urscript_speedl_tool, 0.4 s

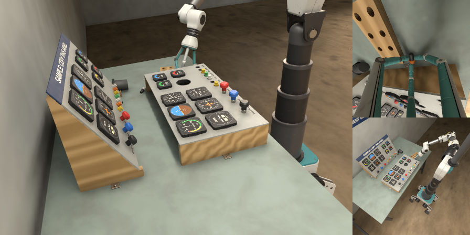R -22 573 1317, -33 89 -32, 78 7 -62, 19, tips 0 -13 200, 13 8 200, -17 9 200. Base. Camera 1392, -4 53 85, 100 8 0

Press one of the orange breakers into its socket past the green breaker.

speedl(in_tool([-0.004, 0.000, -0.020, -0.02, 0.01, -0.07]), a=5)
rq_move(255)
set_thumb([0.000, 0.028, -0.012])
set_index([-0.035, -0.021, -0.017])
set_middle([0.035, -0.017, -0.016])
set_base([0.000, 0.000, 0.000])
